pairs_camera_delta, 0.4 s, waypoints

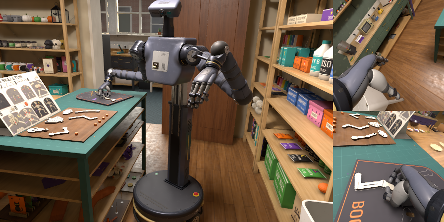R -476 -96 1846, 23 97 6, -79 22 -58, 4, tips 18 33 107, 18 59 108, 6 45 63, -10 42 56, -22 42 51. L 129 -37 932, -3 95 32, 64 -23 74, 96, tips 15 12 123, 21 -106 124, 4 -106 125, -13 -107 122, -28 -104 102. Base. Camera 1382, 3 -95 -32

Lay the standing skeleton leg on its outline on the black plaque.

R: position x=+0 y=-6 z=-2 rotation rx=-0.5 ry=+0.1 rz=-0.2 grip=+5 thumb thumb_x=+0 thumb_y=-4 thumb_z=+0 index index_x=-1 index_y=+4 index_z=+0 middle middle_x=+0 middle_y=+0 middle_z=+0 ring ring_x=+0 ring_y=-1 ring_z=+0 little little_x=+1 little_y=-1 little_z=+1 | L: position x=+0 y=+0 z=+0 | base forward=+0 left=+0 turn_left=+0.0
